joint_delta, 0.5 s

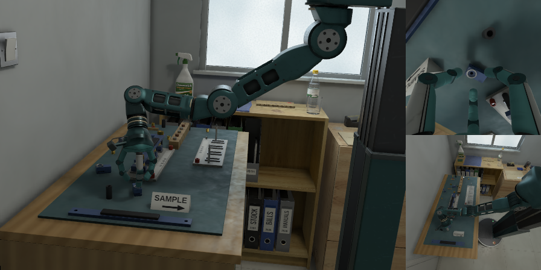R joints -3 49 47 39 -106 80, 598 97 911, 0 0 -100, 36 -93 0, 49, tips 0 -33 152, 29 17 152, -28 16 153. Torso joints 713. Base. Camera 269 1308 1409, 11 -96 -27, -99 -12 5

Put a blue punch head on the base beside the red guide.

R501506455495523472501t500500500i500500500m500500500 B500500500
